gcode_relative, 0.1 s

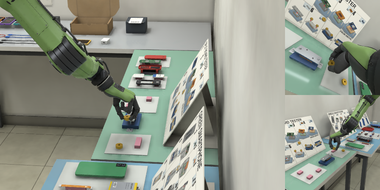R 244 -517 73, 1 -6 -100, 7 -100 6, 19, tips 15 30 124, 24 63 126, 7 63 125, -10 43 56. Base. Camera -1255 -899 869, 89 19 -42, 20 -98 -2

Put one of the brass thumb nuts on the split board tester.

G91 G1 X21.1 Y0.8 Z-0.5 A0.5 B-0.1 C0.0 S3.6
M100 (middle) -0.9 -1.4 -1.1
